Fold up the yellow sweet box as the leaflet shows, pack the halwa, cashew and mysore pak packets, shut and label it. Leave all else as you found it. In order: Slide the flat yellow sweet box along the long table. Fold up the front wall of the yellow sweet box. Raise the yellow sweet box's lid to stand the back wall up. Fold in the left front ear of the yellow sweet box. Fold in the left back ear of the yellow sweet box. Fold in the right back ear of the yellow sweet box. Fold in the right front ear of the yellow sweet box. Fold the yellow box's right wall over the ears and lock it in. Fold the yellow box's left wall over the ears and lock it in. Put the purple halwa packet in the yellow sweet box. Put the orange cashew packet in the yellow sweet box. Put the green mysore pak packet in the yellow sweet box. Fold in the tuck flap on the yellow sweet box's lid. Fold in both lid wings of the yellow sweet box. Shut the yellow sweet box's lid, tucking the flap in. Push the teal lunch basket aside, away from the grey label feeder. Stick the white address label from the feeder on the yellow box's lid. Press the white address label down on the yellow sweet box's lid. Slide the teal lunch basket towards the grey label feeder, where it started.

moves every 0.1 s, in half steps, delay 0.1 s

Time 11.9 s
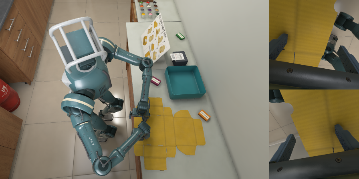C560 R523783317494600500600506492086e476717264 L522784350493600500400493507110e534719426

R477508558501506504500 L492504558501506504500
R484510539500502497500 L498500537501504499500
R491512516501500492500 L508494515502500493500
R496514504501498489500 L511488501499500490500
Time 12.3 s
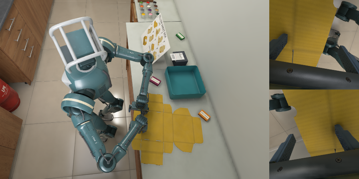C560 R520784326496600500599503488086e478718266 L522784360495600500401495511110e536718433

R496514501498498489500 L511486498499500490500
hold
hold
R496508501503498503500
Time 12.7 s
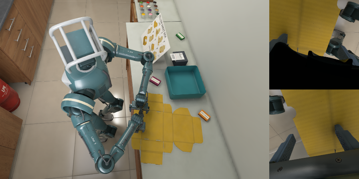C560 R520785326505600499599495488086e477719265 L523782359500600500401500511110e536717433

hold
hold
R496492501 L504500496
R497478500 L506500492
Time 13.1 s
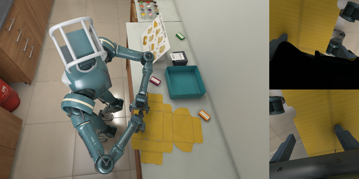C560 R520785326505600500599495489086e476719264 L524782359500600500401500511110e536717433

R507480493 L505500490
R515490490 L505500490500498500500
R513500491 L508500491
L508500491
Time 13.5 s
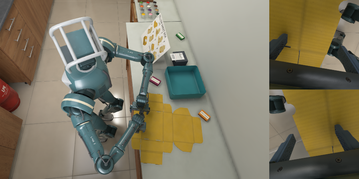C560 R521781325504600500599496489086e476717264 L525782357500600500401500510110e536717431

R500510500 L505500490
R500516500 L505500490
R500520500
R500518500
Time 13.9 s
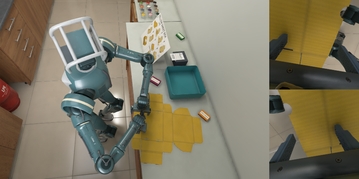C560 R522784325503600500599497489086e477718264 L526782355500600500401500510110e535717430

hold
R497510500499498501500
hold
hold
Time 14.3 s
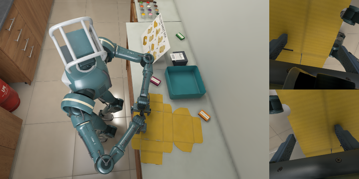C560 R522785325505600500599495490086e476719264 L526781355500600500401500510110e535717430

R497514500501500504490 L500488500
R497518500 L500482500e503482500
R494520500 L501500499
L501524499
